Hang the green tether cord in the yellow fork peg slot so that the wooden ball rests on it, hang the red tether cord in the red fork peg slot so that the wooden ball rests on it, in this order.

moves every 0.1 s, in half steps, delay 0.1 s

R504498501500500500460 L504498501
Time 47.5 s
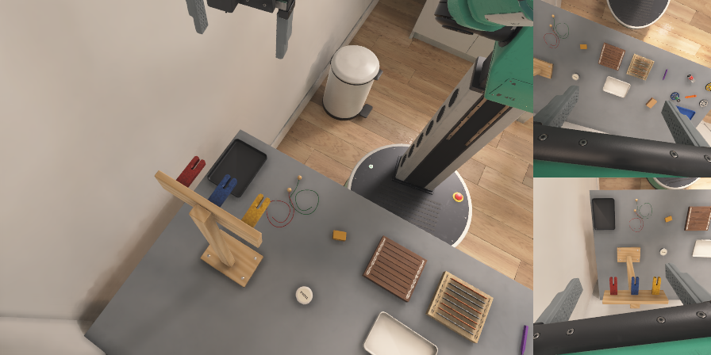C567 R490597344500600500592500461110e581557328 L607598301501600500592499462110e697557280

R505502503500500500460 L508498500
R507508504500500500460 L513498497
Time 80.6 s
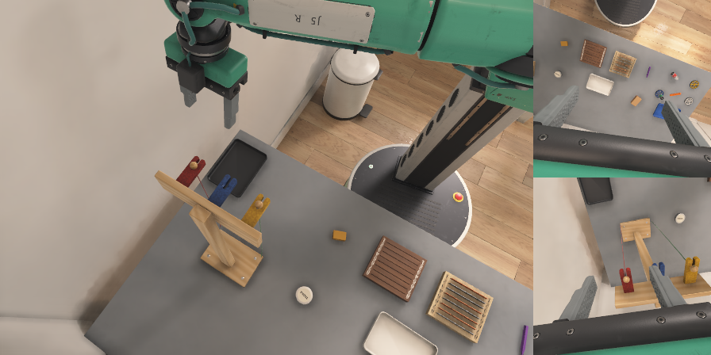C567 R476627335491598485584500446069e572568321 L633598291501600500592499462110e723561274

R505494505
hold
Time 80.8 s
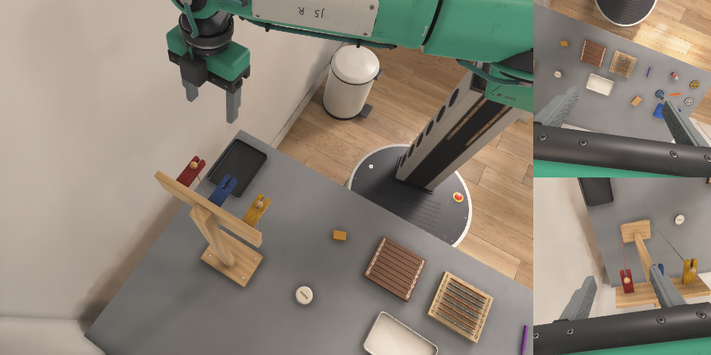C567 R476626336491599486584500446069e572568322 L633598291501600500592499462110e723561274

hold
hold
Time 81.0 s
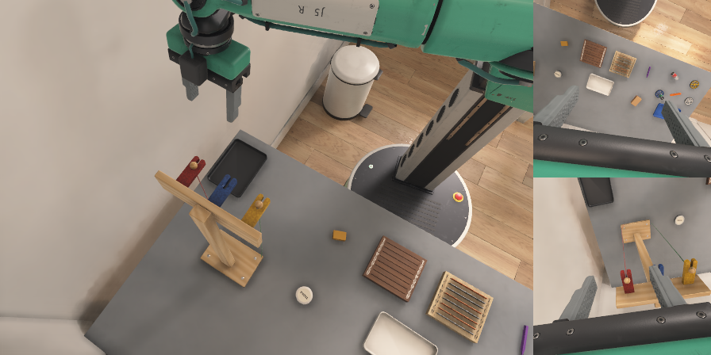C567 R476626336491599486584500446069e572568322 L633598291501600500592499462110e723561274

hold
hold
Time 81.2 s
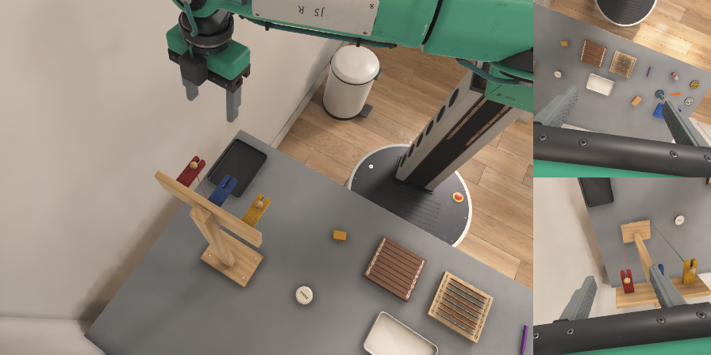C567 R476626336491599486584500446069e572568322 L633598291501600500592499462110e723561274

hold
hold
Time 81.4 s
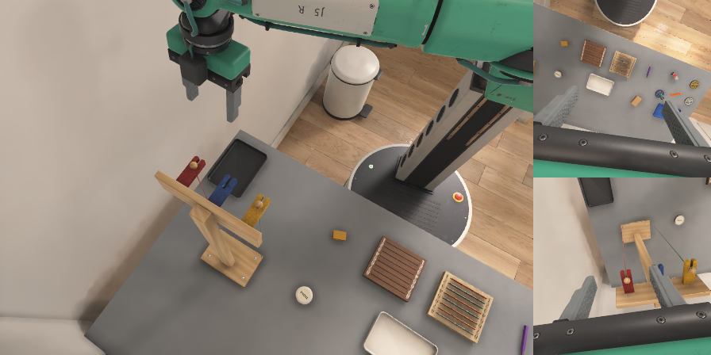C567 R476626336491599486584500446069e572568322 L633598291501600500592499462110e723561274

hold
hold
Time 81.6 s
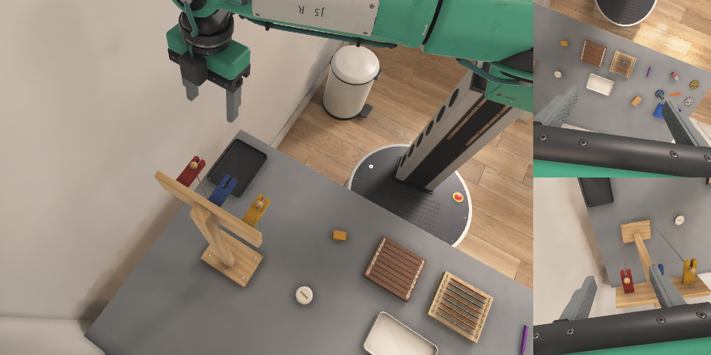C567 R476626336491599486584500446069e572568322 L633598291501600500592499462110e723561274

hold
hold
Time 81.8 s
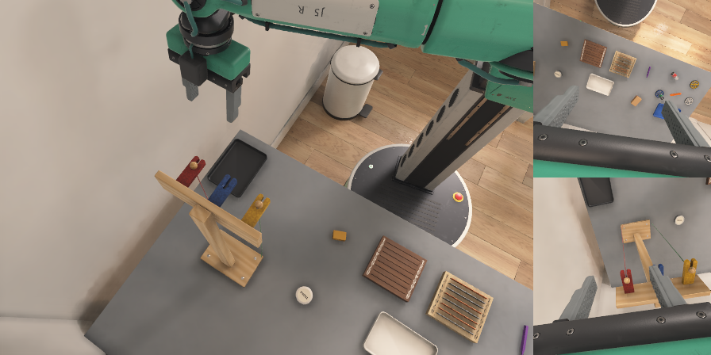C567 R476626336491599486584500446069e572568322 L633598291501600500592499462110e723561274

hold
hold
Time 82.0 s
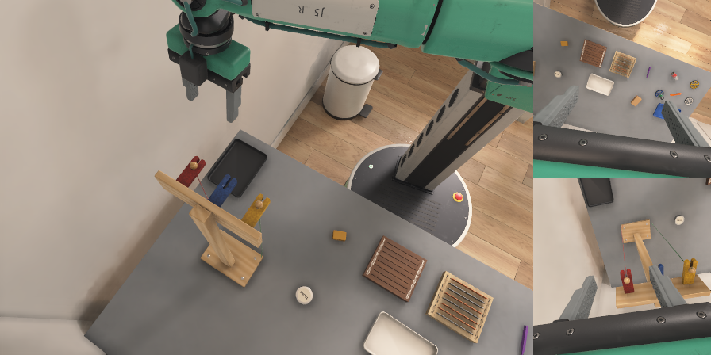C567 R476626336491599486584500446069e572568322 L633598291501600500592499462110e723561274

hold
hold
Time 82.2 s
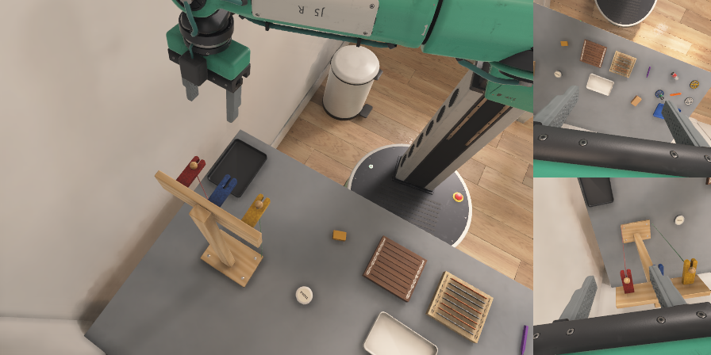C567 R476626336491599486584500446069e572568322 L633598291501600500592499462110e723561274

done
